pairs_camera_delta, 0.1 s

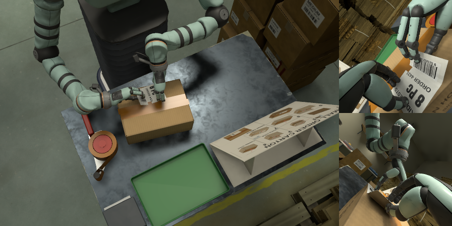R -114 -62 1275, 68 14 72, 71 -39 -59, 10, tips 14 27 103, 18 49 104, 3 51 104. L -42 -76 1297, -1 38 92, -20 -91 37, 31, tips 12 -17 104, 18 -61 105, 3 -61 105. Base. Camera 2092, 2 -37 -93

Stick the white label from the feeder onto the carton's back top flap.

R: position x=-6 y=+1 z=-3 grip=-2 thumb thumb_x=-1 thumb_y=+2 thumb_z=-1 index index_x=+0 index_y=+0 index_z=+0 middle middle_x=+0 middle_y=+0 middle_z=+0 | L: position x=-3 y=+1 z=+3 rotation rx=-0.2 ry=+0.1 rz=-0.1 grip=+3 thumb thumb_x=+3 thumb_y=+3 thumb_z=+1 index index_x=+0 index_y=+0 index_z=+0 middle middle_x=+0 middle_y=+1 middle_z=+0 | base forward=+0 left=+0 turn_left=+0.0
